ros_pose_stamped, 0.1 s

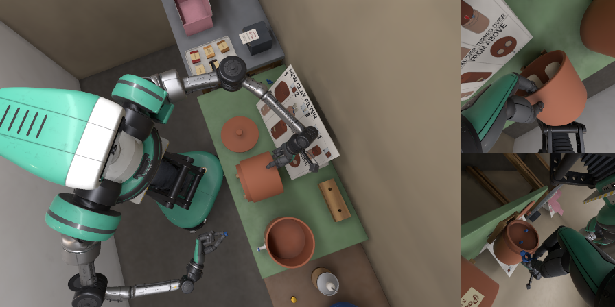R 413 -129 140, 65 76 3, -75 64 -18, 0, tips 15 39 124, 16 52 126, 6 45 62, -10 43 56, -22 42 51. L 491 191 212, -66 -63 -42, -31 -27 91, 0, tips 16 -48 121, 24 -62 126, 12 -62 127, -10 -43 56, -22 -42 51. Base. Camera 498 0 1191, -17 18 -97, 92 38 -9
right_pose: {position: {x: 0.4125, y: -0.1295, z: 0.1401}, orientation: {x: -0.347, y: 0.603, z: 0.241, w: 0.676}}
right_gripper: {position: 0.0000}
right_thumb: {thumb_x: 0.0155, thumb_y: 0.0386, thumb_z: 0.1241}
right_index: {index_x: 0.0164, index_y: 0.0524, index_z: 0.1258}
right_middle: {middle_x: 0.0065, middle_y: 0.0446, middle_z: 0.0624}
right_ring: {ring_x: -0.0101, ring_y: 0.0434, ring_z: 0.0556}
right_little: {little_x: -0.0220, little_y: 0.0418, little_z: 0.0511}
left_pose: {position: {x: 0.4905, y: 0.1913, z: 0.2117}, orientation: {x: 0.771, y: -0.338, z: -0.207, w: 0.499}}
left_gripper: {position: 0.0000}
left_thumb: {thumb_x: 0.0156, thumb_y: -0.0475, thumb_z: 0.1207}
left_index: {index_x: 0.0237, index_y: -0.0617, index_z: 0.1257}
left_middle: {middle_x: 0.0116, middle_y: -0.0623, middle_z: 0.1267}
left_ring: {ring_x: -0.0100, ring_y: -0.0430, ring_z: 0.0557}
left_little: {little_x: -0.0219, little_y: -0.0419, little_z: 0.0507}
base: {forward: 0.0000, left: 0.0000, turn_left: 0.000}

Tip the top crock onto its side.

right_pose: {position: {x: 0.4120, y: -0.1295, z: 0.1403}, orientation: {x: -0.347, y: 0.603, z: 0.241, w: 0.677}}
right_thumb: {thumb_x: 0.0173, thumb_y: 0.0494, thumb_z: 0.1204}
right_index: {index_x: 0.0188, index_y: 0.0406, index_z: 0.1215}
right_middle: {middle_x: 0.0065, middle_y: 0.0446, middle_z: 0.0623}
right_ring: {ring_x: -0.0102, ring_y: 0.0437, ring_z: 0.0553}
right_little: {little_x: -0.0216, little_y: 0.0419, little_z: 0.0513}
left_pose: {position: {x: 0.4898, y: 0.1912, z: 0.2158}, orientation: {x: 0.770, y: -0.337, z: -0.208, w: 0.500}}
left_thumb: {thumb_x: 0.0236, thumb_y: -0.0716, thumb_z: 0.1067}
left_index: {index_x: 0.0210, index_y: -0.0418, index_z: 0.1178}
left_middle: {middle_x: 0.0046, middle_y: -0.0404, middle_z: 0.1147}
left_ring: {ring_x: -0.0103, ring_y: -0.0429, ring_z: 0.0557}
left_little: {little_x: -0.0215, little_y: -0.0419, little_z: 0.0507}
base: {forward: 0.0001, left: 0.0001, turn_left: 0.000}
